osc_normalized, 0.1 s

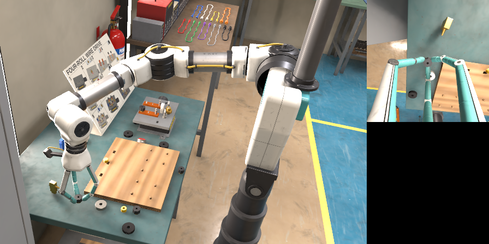R 527 193 42, 1 0 -100, -27 -96 0, 19, tips 0 -16 199, 13 8 199, -14 8 199. Camera 85 879 918, 17 -80 -57, -95 -29 12

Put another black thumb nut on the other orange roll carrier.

[-0.003, -0.123, 0.044, -0.001, -0.005, 0.117, 0.95, 0.000, 0.000, 0.000, 0.000, 0.000, 0.000, 0.000, 0.000, 0.000]
